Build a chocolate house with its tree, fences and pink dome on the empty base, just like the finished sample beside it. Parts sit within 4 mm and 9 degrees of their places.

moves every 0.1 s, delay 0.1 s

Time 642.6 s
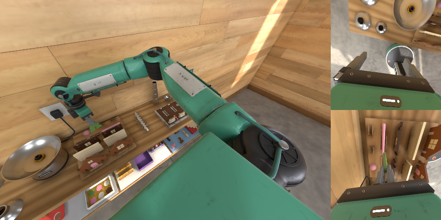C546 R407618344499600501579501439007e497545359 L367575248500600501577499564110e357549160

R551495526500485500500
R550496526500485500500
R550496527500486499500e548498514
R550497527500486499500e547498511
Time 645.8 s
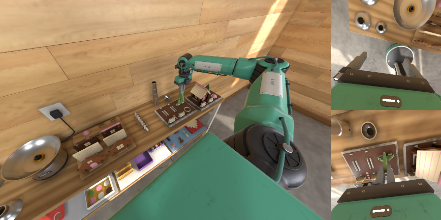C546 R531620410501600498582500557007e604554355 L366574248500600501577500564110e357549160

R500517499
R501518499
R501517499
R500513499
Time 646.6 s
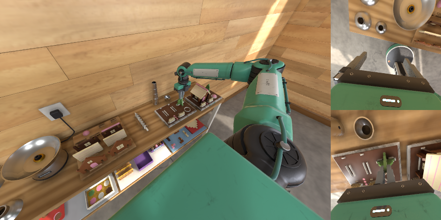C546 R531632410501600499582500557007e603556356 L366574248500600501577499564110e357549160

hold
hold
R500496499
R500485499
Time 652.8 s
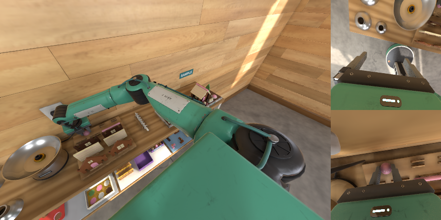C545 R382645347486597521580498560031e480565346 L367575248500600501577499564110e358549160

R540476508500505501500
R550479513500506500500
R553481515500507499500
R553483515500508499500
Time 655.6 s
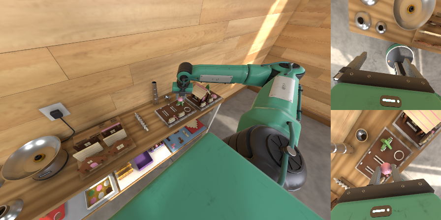C545 R529618391502597526600500490031e615556347 L366575248500600501577499564110e356549160

R530541509500504500500
R519541505500503500500
R510535502
R503522500
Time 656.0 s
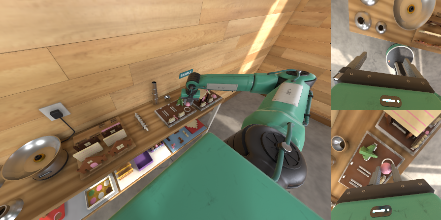C546 R542634395504597525599500484031e621560341 L366575248500600501577500564110e356549160

hold
hold
hold
R500499499
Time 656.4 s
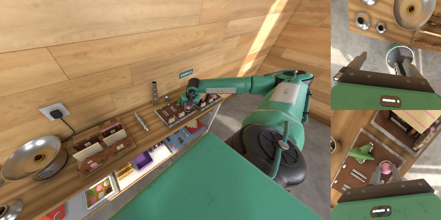C546 R543640395505597525599500483031e620560342 L366575248500600501577500564110e356549160

hold
R499500499
hold
R499499498
hold
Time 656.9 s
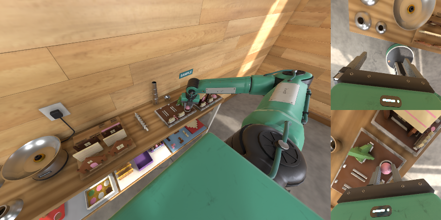C546 R543640395505597525599500483031e620560342 L366575248500600501577500564110e356549160

R500499499
R500500500
R500503500
R501506500500500499500
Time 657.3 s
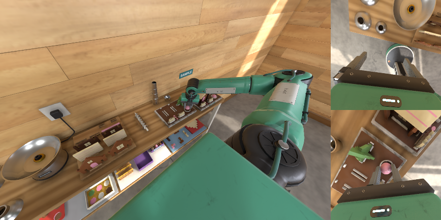C546 R542641395505597525599500483031e620560342 L366575248500600501577500564110e356549160

R501507500
R500507499
hold
R501501499500500500513
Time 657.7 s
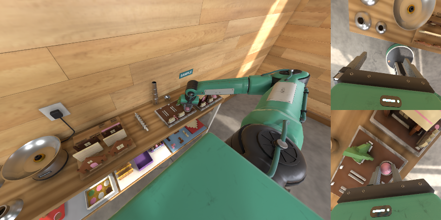C546 R542644395506597525599499483031e619560343 L366575248500600501577500564110e356549160

hold
hold
hold
R500497499
R498485495
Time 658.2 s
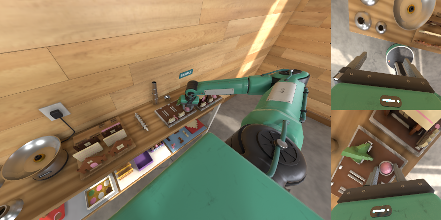C546 R543644395506597525599499483044e619560343 L366575248500600501577500564110e356549160

R494473490500501500500
R481468483500503501500
R467471477499505501500e484490516 Le501500501
R457477475498506501500
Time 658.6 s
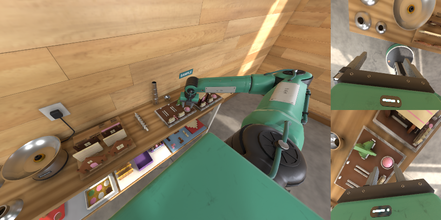C545 R539635391505597525598499481044e619560343 L366574248500600501577500564110e356549160

R452482474498507501484
R450489472497507501500
R451492473497507502500
R451493474497508502500
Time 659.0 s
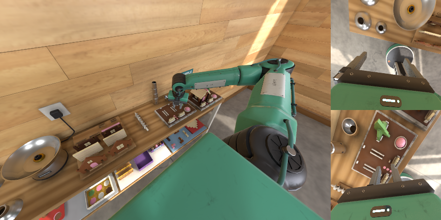C546 R519627381506597522596500472028e605553355 L366574248500600501577500564110e357549160

R450495474497508502500e447486527
R449497475498507502500
R449497475498507502500
R450498475497508502500
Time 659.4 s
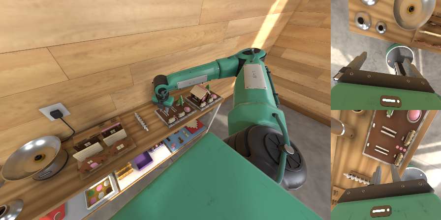C546 R495626369506598518592501460028e578548368 L366575248500600501577500564110e357549160

R449498475497508502500e441493513
R450498476498507502500
R449498476498507502500
R449499475497508502500
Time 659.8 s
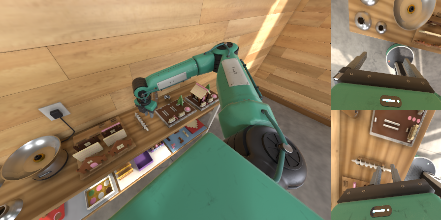C546 R473624359506599514586502449028e553545372 L366574248500600501577499564110e357549160

R450500476498508502500
R450499476498508502500e446502497
R450499476498508502500e445501493
R449499476498507502500e448503491
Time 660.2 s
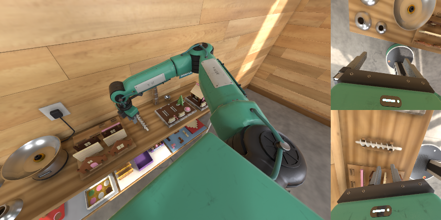C546 R450625349505599509579501439028e530546371 L366575248500600501577499564110e357549160

R449501476497507502500e449505488
R449501476497508502500e449507485
R450501476498508502500
R451501477498507502500
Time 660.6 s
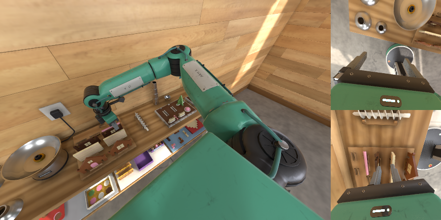C546 R431625340505600506573501432028e513547367 L366575248500600501577499564110e357549160

R450502477498507503500
R450504477498508503500
R452507477498508502500
R462509482499506502500
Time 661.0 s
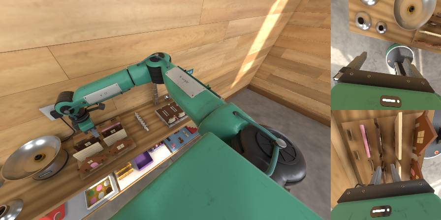C545 R406627329502600502563500423028e489553354 L367574248500600501577499564110e357549160

R475510488499504501500
R489507495
R498502499500500501500
hold
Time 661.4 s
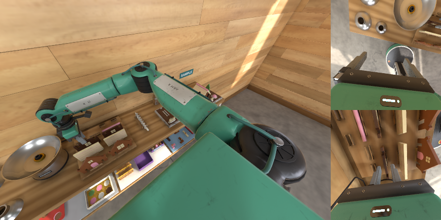C545 R397630324502600500559499420028e484556350 L367575248500600501577499564110e358549161

hold
hold
hold
R502499501
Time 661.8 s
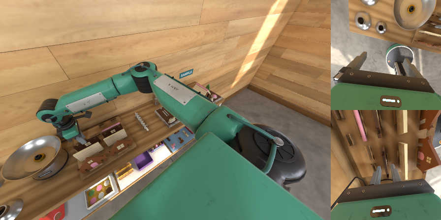C545 R397630324501600501560500420028e483556350 L367574248500600501577499564110e357549160

R503499501
hold
hold
hold
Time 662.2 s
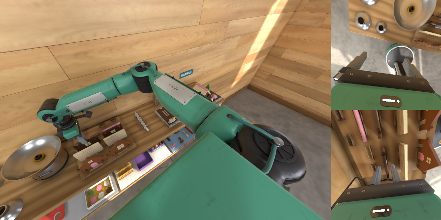C545 R397630325501600501560500420028e484556350 L367574248500600501577499564110e357549160

R501508500
R501518501499500500500
R501521501
R501517500
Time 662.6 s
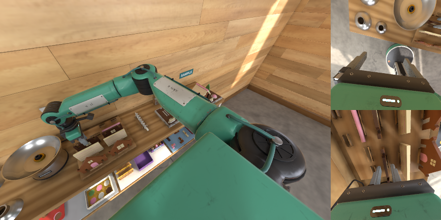C545 R397636325501600500560499420028e484559350 L367574248500600501577499564110e357549160

R501509499
hold
hold
R502499500500500500479
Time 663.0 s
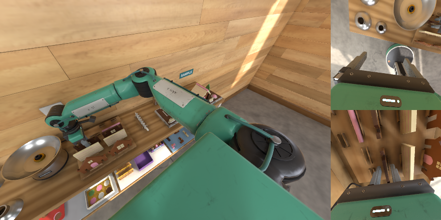C545 R397639325501600500560499420028e483561350 L367574248500600501577499564110e357549160

hold
hold
hold
R501497500
R501486500500500501497
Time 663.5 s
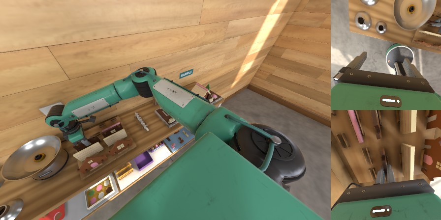C545 R397639325501600500560499420007e483561350 L367574248500600501577499564110e357549160

R502472501
R508459504500498500500
R515453507500495500500
R525456514500491500500
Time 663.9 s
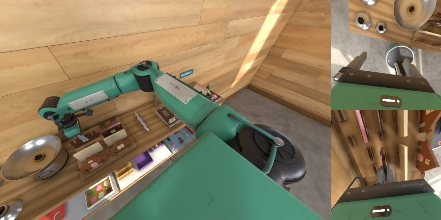C545 R399627326501600500561499421007e485556351 L367575248500600501577499564110e358549160

R534465520500488500500
R541478524500486500500e538485522
R545488526500484500500
R548496526500483500500
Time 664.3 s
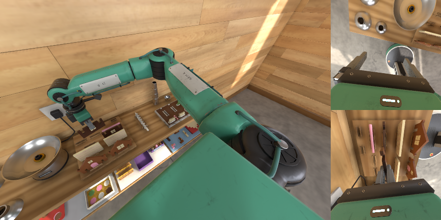C545 R415614336500600500577500436007e504546362 L367575248500600501577499564110e357549160

R548501527500483499500
R547503527500483499500
R547504527500483500500
R548504526500483500500
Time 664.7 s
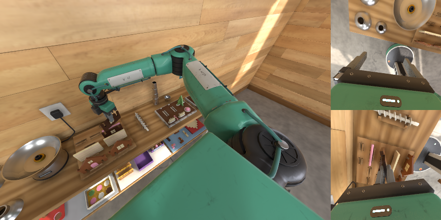C546 R433615346501600500589499455007e519547368 L367575248500600501577499564110e357549160

R548504526500483500500e547501508
R548504527500483499500
R547503527500483499500
R547503527500483500500
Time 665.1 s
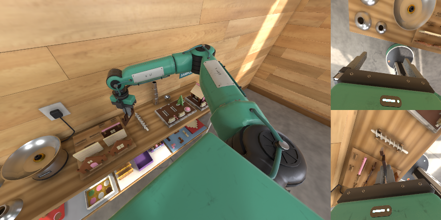C546 R453616357501600500598499479007e540547372 L366574248500600501577499564110e357549160

R547504527500483500500
R548504527500483500500
R547503527500483499500e545504494
R547503527500483499500e544501491
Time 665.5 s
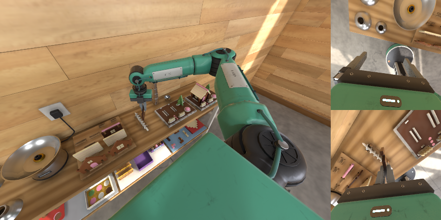C546 R475619370501600500600499507007e567551371 L366575248500600501577499564110e357549160

R547504526500483500500e543502489
R547504526500483500500
R547503527500483500500
R547507527500483499500
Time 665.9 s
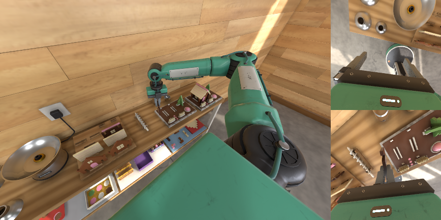C546 R495621382500600499595500532007e585553366 L366575248500600501577499564110e357549160

R546508526501484499500
R544513525501484500500
R540519523500485500500
R528522516500490500500
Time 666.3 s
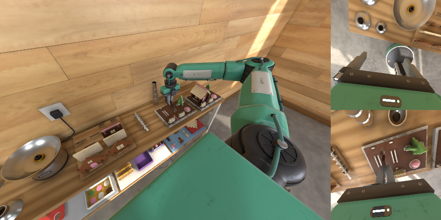C546 R513627393500600499585500553007e598557359 L366574248500600501577499564110e357549160

R515521508500494499500
R506512502
R501503499
hold
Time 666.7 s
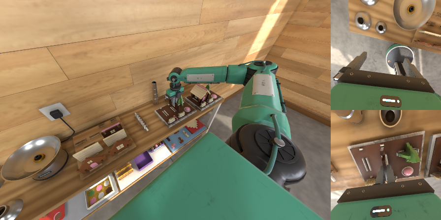C546 R518633395501600499582499558007e600558358 L366575248500600500577499564110e357549160

hold
hold
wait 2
R499499499
hold
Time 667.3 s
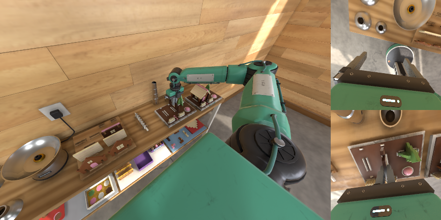C546 R517633395501600499582499557007e600558358 L366574248500600501577499564110e357549160

hold
hold
R500502499501500501500
R500506500502500502500
R501509500e499499501
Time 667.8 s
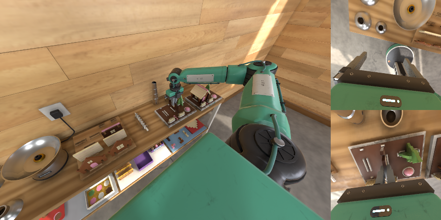C546 R517634395501600500582500557007e600558358 L366575248500600501577499564110e357549160

R501508499
R500505499
R500503499500500500513
hold
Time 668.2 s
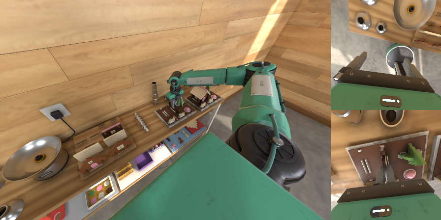C546 R517638395500600501582500557007e600559358 L366576248500600500577500564110e357549160

hold
R501499499
R501497499
R501486499
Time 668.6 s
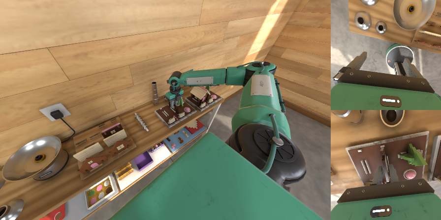C546 R517638395500600501582500557020e600559358 L366575248500600501577499564110e357549160

R499474498
R490466493500505500500
R479464488500510500500
R469472482500515500500
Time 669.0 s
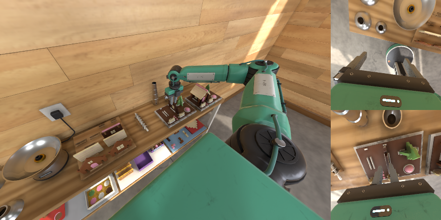C546 R513626393500600501586500552020e598557359 L366575248500600501577500564110e357549160

R463483479500518500508e474491514
R461492478500519500500e470490515
R461495478499518500500
R462498477499518500500
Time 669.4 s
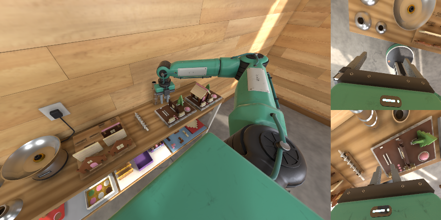C546 R498619385500600501595500530028e590552363 L366574248500600501577499564110e357549160

R462500478500519501500
R462501478500519501500
R462502478500519501500
R461504478500519500500
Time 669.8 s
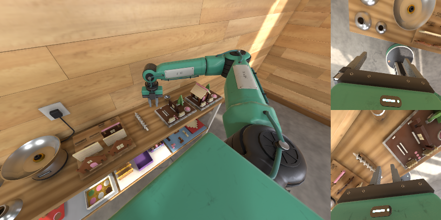C546 R482620376500600501600500503028e576551369 L366574248500600501577500564110e357549160

R461504478499518500500e457498508
R462504478499518501500
R462504478500519501500
R462504478500519501500
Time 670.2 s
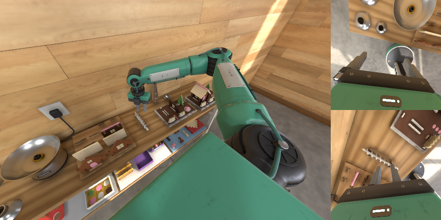C546 R463622366500600501596500472028e554551373 L366574248500600501577499564110e357549160

R462504478500519501500
R462504478500519500500
R462505478500518500500e456500497
R462506478500518501500
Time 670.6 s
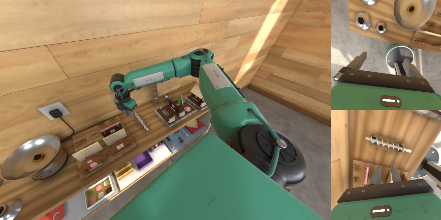C546 R448623358501600501586500450028e540552373 L366574248500600501577499564110e357549160

R462506479500519501500
R462506479500519500500
R463506480500518500500
R471507483500514501500
